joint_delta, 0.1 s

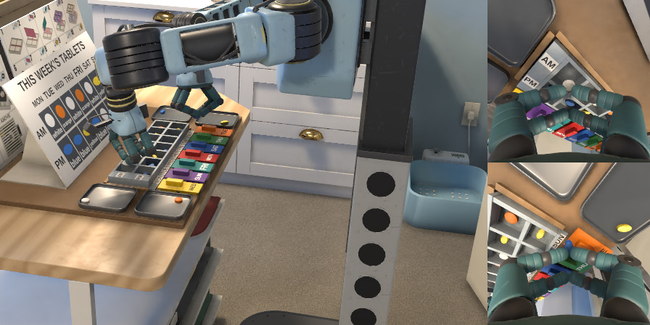R joints 57 55 -79 122 -101 79 28, 337 -130 833, -16 21 -96, -80 -60 0, 1, tips 19 -8 109, 19 9 110, -19 7 108, -19 -7 108. L joints 86 40 -108 105 -89 67 19, 408 114 824, -13 -13 -98, 72 -70 0, 5, tips 19 11 110, 19 -11 110, -19 -8 109, -19 7 109. Torso joints 684. Base. Camera -84 1421 1492, 17 -88 -43, -98 -21 3

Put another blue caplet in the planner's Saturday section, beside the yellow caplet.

R488433502503430473795499t500501499i500497498m500499499r500501499 L500500500500500501500495t500497499i500504498m500500500r500500500 B500500500
